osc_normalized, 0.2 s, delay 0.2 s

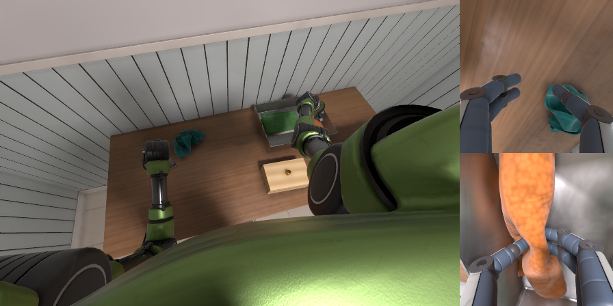R 534 -703 34, -3 -29 -96, 8 95 -29, 17, tips 0 -17 144, 12 17 145, -12 18 145. L 480 169 127, 0 0 -100, 94 34 0, 44, tips 0 31 146, 12 -30 147, -12 -31 147. Base. Camera 92 -21 875, 41 -13 -90, -31 -95 0

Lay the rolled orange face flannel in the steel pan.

[0.000, 0.000, 0.000, 0.000, 0.000, 0.000, 1.00, 0.000, 0.015, -0.002, 0.000, -0.022, 0.003, 0.000, -0.009, -0.003, 0.000, 0.000, 0.000, 0.000, 0.000, 0.000, 0.30, 0.000, 0.000, 0.000, 0.000, 0.000, 0.000, 0.000, 0.000, 0.000, 0.000, 0.000, 0.000]
